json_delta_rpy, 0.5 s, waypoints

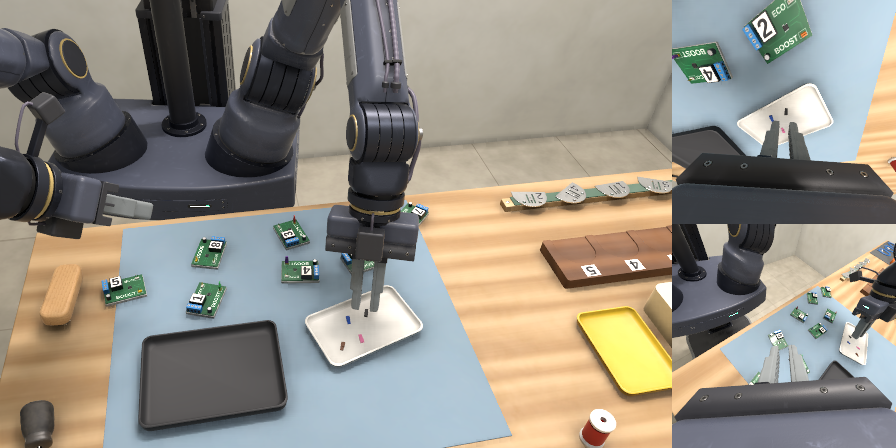R 450 52 149, -54 54 -64, 50 82 27, 13. L 496 343 40, 34 -4 -94, 16 99 2, 13. Camera 1014 278 636, -75 3 -67, 1 100 4

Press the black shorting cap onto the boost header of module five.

{"right": {"position": {"x": 3.6, "y": -1.2, "z": -2.1}, "rotation": {"roll": 3.7, "pitch": -0.3, "yaw": 4.0}}, "left": {"position": {"x": -0.1, "y": 2.0, "z": -7.1}, "rotation": {"roll": -1.2, "pitch": -1.3, "yaw": 3.8}}}
